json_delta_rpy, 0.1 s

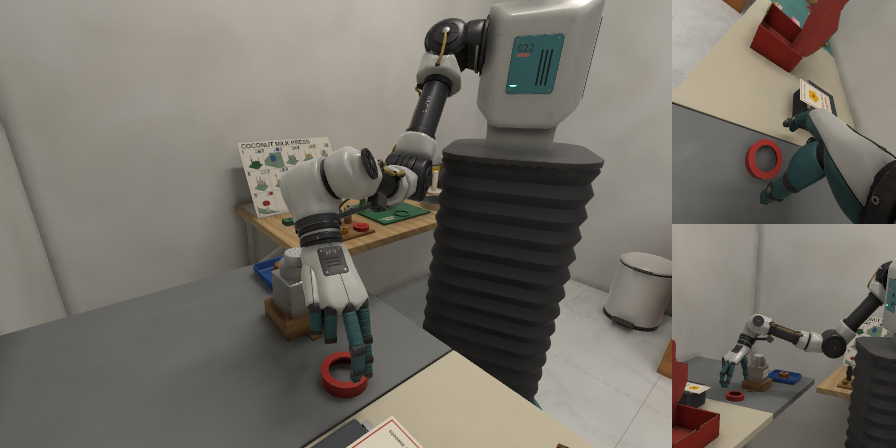R 573 -187 70, 0 0 -100, 69 73 0, 96, tips 15 -12 123, 23 104 125, 7 105 126, -10 40 66, -22 39 59. Camera 916 -34 387, -84 -41 -35, -44 90 1

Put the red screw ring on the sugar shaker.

{"arm": {"position": {"x": 0.0, "y": -0.1, "z": -5.0}, "thumb": {"thumb_x": 0.3, "thumb_y": 1.6, "thumb_z": 0.1}, "index": {"index_x": 0.3, "index_y": -1.7, "index_z": 0.2}}}
